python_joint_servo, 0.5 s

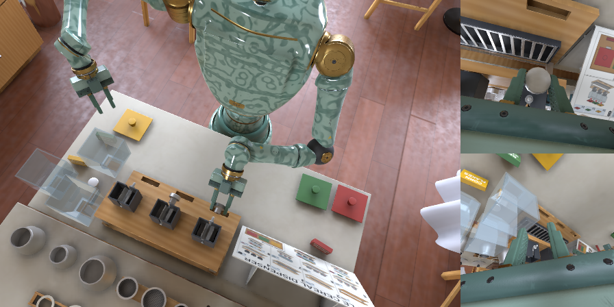R joints 79 93 -75 123 122 -76 -8, 391 -366 262, 23 35 -91, -83 56 0, 32. L joints 35 20 -55 111 29 -104 90, 513 90 130, 70 2 -71, -1 100 1, 36. Torso joints 330. Base. Camera 790 166 1153, -42 -10 -90, -38 92 7
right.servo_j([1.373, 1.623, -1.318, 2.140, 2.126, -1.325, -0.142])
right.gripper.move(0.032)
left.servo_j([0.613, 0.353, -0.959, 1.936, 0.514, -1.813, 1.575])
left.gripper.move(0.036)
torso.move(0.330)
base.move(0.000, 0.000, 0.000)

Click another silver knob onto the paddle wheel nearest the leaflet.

right.servo_j([1.372, 1.623, -1.319, 2.139, 2.125, -1.323, -0.144])
left.servo_j([0.629, 0.336, -0.948, 1.925, 0.532, -1.831, 1.564])
left.gripper.move(0.026)
